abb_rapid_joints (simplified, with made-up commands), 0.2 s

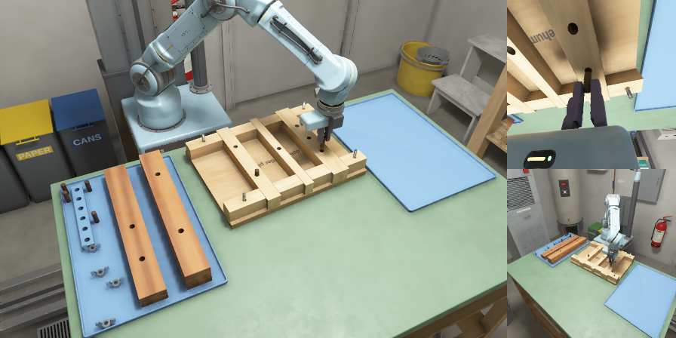R joints -38 39 -1 82 -19 70 17, 523 352 107, 0 -1 -100, 0 100 -1, 11. Torso joints 487. Base. Camera 1234 -187 821, -66 30 -69, 41 91 0
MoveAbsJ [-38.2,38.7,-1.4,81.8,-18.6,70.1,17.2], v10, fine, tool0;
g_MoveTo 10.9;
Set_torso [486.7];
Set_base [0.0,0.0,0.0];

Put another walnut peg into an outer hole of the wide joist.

MoveAbsJ [-38.1,39.1,-1.4,82.0,-18.4,69.5,17.4], v30, fine, tool0;
g_MoveTo 8.4;
Set_base [0.0,0.1,0.0];
